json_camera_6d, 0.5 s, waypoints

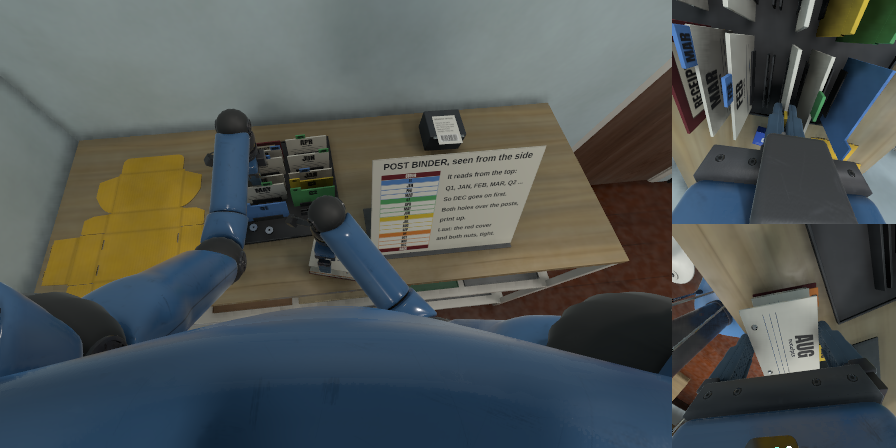R -19 74 811, 0 42 91, 16 -90 41, 89. L -235 -132 899, 0 41 91, 15 90 -40, 7. Base. Head 0 66. Camera 855, 0 -41 -91
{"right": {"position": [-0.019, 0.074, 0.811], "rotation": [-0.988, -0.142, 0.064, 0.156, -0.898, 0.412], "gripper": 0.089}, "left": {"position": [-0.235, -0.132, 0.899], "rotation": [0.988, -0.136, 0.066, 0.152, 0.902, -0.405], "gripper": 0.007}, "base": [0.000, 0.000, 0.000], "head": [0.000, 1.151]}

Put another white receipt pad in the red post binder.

{"right": {"position": [-0.019, 0.082, 0.831], "rotation": [-0.988, -0.142, 0.064, 0.156, -0.898, 0.412], "gripper": 0.079}, "left": {"position": [-0.235, -0.132, 0.899], "rotation": [0.988, -0.137, 0.067, 0.152, 0.902, -0.404], "gripper": 0.000}, "base": [0.000, 0.000, 0.000], "head": [0.000, 1.151]}
